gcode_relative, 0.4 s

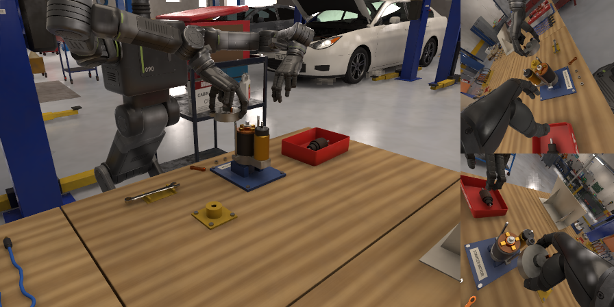R 457 -36 1031, 0 0 -100, 89 45 0, 72, tips 15 4 125, 24 90 126, 6 91 125, -10 42 56, -22 42 51. L 460 240 1032, 0 0 -100, -21 98 0, 66, tips 15 -6 124, 24 -87 125, 6 -87 126, -10 -40 66, -21 -39 60. Base. Camera 1147 -740 1312, -64 66 -39, 72 69 -2

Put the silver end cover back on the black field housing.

T1 G91 G1 X4.8 Y67.2 Z-1.5 A0.0 B0.0 C7.7 S57.5
T2 G91 G1 X-0.1 Y0.9 Z-0.2 A0.0 B0.0 C0.0 S66.7
